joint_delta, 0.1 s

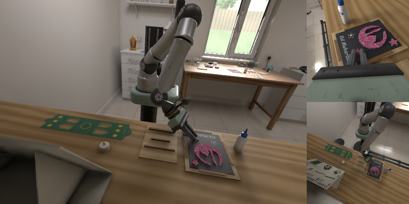R joints -51 41 -38 130 -66 -65 -149, 457 278 24, 24 75 -62, 95 -30 0, 13. Torso joints 453. Base. Camera 951 149 422, -88 -10 -46, -15 99 7

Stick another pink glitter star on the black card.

R500500500500500500500515 B500500500
